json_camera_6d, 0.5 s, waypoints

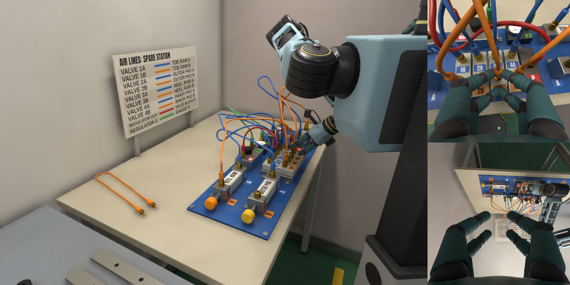R 658 -358 872, -56 59 57, -45 36 -82, 26, tips 19 -21 131, 19 21 131, -19 21 131, -19 -21 131. L 303 22 943, -52 52 68, 61 -34 72, 6, tips 18 10 129, 19 -12 130, -19 -4 130, -19 5 130. Base. Camera 495, -2 -92 -40
{"right": {"position": [0.658, -0.358, 0.872], "rotation": [0.693, 0.718, -0.064, -0.451, 0.362, -0.816], "gripper": 0.026, "thumb": [0.019, -0.021, 0.131], "index": [0.019, 0.021, 0.131], "middle": [-0.019, 0.021, 0.131], "ring": [-0.019, -0.021, 0.131]}, "left": {"position": [0.303, 0.022, 0.943], "rotation": [-0.605, -0.785, 0.134, 0.605, -0.344, 0.718], "gripper": 0.006, "thumb": [0.018, 0.010, 0.129], "index": [0.019, -0.012, 0.130], "middle": [-0.019, -0.004, 0.130], "ring": [-0.019, 0.005, 0.130]}, "base": [0.000, 0.000, 0.000]}

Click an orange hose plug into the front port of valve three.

{"right": {"position": [0.658, -0.358, 0.872], "rotation": [0.693, 0.718, -0.064, -0.451, 0.362, -0.816], "gripper": 0.026, "thumb": [0.019, -0.021, 0.131], "index": [0.019, 0.021, 0.131], "middle": [-0.019, 0.020, 0.131], "ring": [-0.019, -0.021, 0.130]}, "left": {"position": [0.302, 0.034, 0.948], "rotation": [-0.606, -0.784, 0.137, 0.606, -0.342, 0.718], "gripper": 0.000, "thumb": [0.018, -0.018, 0.111], "index": [0.020, 0.029, 0.094], "middle": [-0.019, 0.035, 0.092], "ring": [-0.019, -0.035, 0.092]}, "base": [0.000, 0.000, 0.000]}
